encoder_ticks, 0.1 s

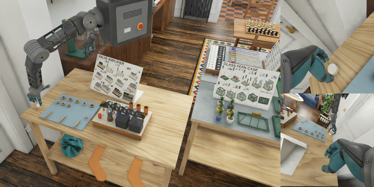R joints 43 22 -73 98 68 -62 -36, 378 76 1054, 0 -1 -100, -17 99 -1, 34, tips 15 22 125, 24 72 126, 7 71 126, -10 40 66. L joints -10 78 -54 79 -63 -12 157, 291 605 866, -2 0 -100, -98 -22 2, 54, tips 15 -12 124, 23 -81 125, 6 -82 125, -10 -40 66. Torso joints 602. Base. Camera -1074 827 1936, 57 -53 -63, -66 -75 3
2543,2297,1221,3167,2824,1346,1638,34,15,22,125,24,72,126,7,71,126,-10,40,66,1933,2935,1437,2951,1331,1915,3834,54,15,-12,124,23,-81,125,6,-82,125,-10,-40,66,602,0,0,2048

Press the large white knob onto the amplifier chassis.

2543,2298,1221,3167,2824,1345,1638,34,14,22,125,24,72,126,7,71,126,-10,40,66,1938,2922,1437,2939,1332,1916,3825,54,15,-12,124,23,-81,125,6,-82,125,-10,-40,66,602,0,0,2048
